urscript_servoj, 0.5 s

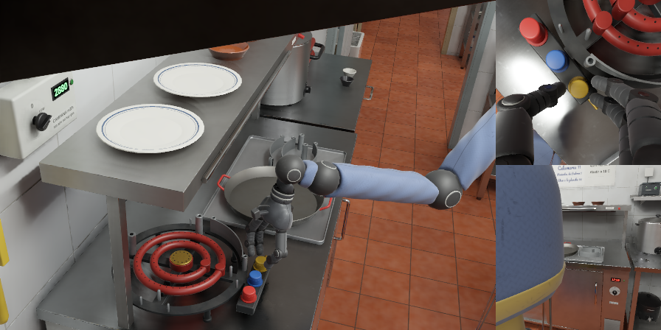R joints 35 5 10 75 11 -96 69, 977 -412 93, 25 0 -97, -1 -100 -1, 38, tips 0 -31 177, 15 29 178, -15 30 178. Torso joints 938. Base. Camera 1685 512 1070, -49 -71 -51, -84 54 5
servoj([0.6135, 0.0899, 0.1772, 1.3131, 0.1915, -1.6832, 1.1975])
rq_move(191)
set_thumb([0.000, -0.031, 0.177])
set_index([0.015, 0.029, 0.178])
set_middle([-0.015, 0.030, 0.178])
set_torso([0.938])
set_base([0.000, 0.000, 0.0000])

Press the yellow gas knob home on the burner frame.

servoj([0.6058, 0.0859, 0.1814, 1.3024, 0.1906, -1.6633, 1.1907])
set_middle([-0.015, 0.031, 0.178])
set_base([0.000, 0.000, -0.0001])
